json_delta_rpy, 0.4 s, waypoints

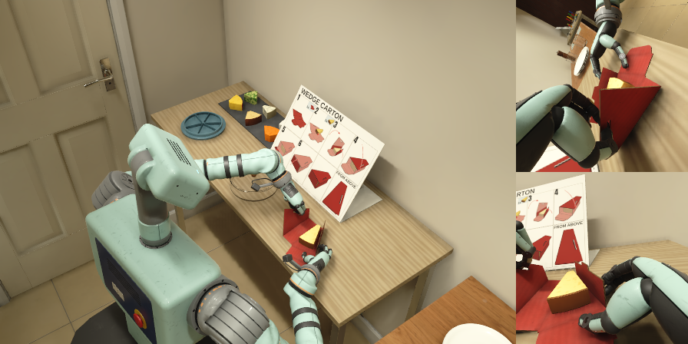R 504 -30 16, 41 75 -52, 91 -38 18, 40, tips 14 13 105, 18 66 105, 3 66 105. L 560 89 57, 27 -10 -96, 6 99 -9, 0, tips 15 -28 90, 17 -39 91, 6 -38 53. Base. Camera -286 -695 1249, 49 57 -66, 75 -66 -2

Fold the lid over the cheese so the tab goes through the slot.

{"right": {"position": {"x": 0.5, "y": 0.7, "z": -4.0}, "rotation": {"roll": -0.5, "pitch": -0.2, "yaw": -0.2}, "grip": 0.56, "thumb": {"thumb_x": -9.2, "thumb_y": -5.3, "thumb_z": -0.5}, "index": {"index_x": 0.0, "index_y": -1.0, "index_z": -1.0}, "middle": {"middle_x": 0.0, "middle_y": -0.3, "middle_z": 0.0}}, "left": {"position": {"x": 0.4, "y": -15.4, "z": -4.9}, "rotation": {"roll": 5.0, "pitch": -1.4, "yaw": -1.2}, "thumb": {"thumb_x": 0.1, "thumb_y": -6.7, "thumb_z": -2.6}, "index": {"index_x": 0.9, "index_y": 5.8, "index_z": -3.8}, "middle": {"middle_x": 0.0, "middle_y": 0.0, "middle_z": -0.1}}}
